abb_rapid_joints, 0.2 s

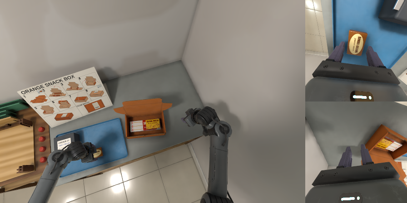R joints 6 -3 2 85 -52 -75 -3, 481 -127 160, 19 25 -95, -80 61 0, 30. L joints -33 17 13 98 -45 -60 -21, 187 364 48, 0 0 -100, 86 51 0, 67. Torso joints 689. Base. Head 12 68. Camera 216 12 977, 37 8 -93, 21 -98 0
T_ROB_R: MoveAbsJ [6.2,-2.9,2.1,85.3,-51.6,-75.1,-3.1], vmax, fine, tool0;
T_ROB_R: g_MoveTo 30.0;
T_ROB_L: MoveAbsJ [-33.5,16.5,12.8,98.5,-44.6,-59.6,-21.2], vmax, fine, tool0;
T_ROB_L: g_MoveTo 67.1;
Set_torso [688.9];
Set_base [0.0,0.0,0.0];
Set_head [12.0,67.9];

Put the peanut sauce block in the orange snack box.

T_ROB_L: MoveAbsJ [-32.6,17.6,10.1,94.9,-40.0,-57.3,-23.1], vmax, fine, tool0;
T_ROB_L: g_MoveTo 64.1;
Set_base [0.1,0.0,0.0];
Set_head [11.8,68.0];
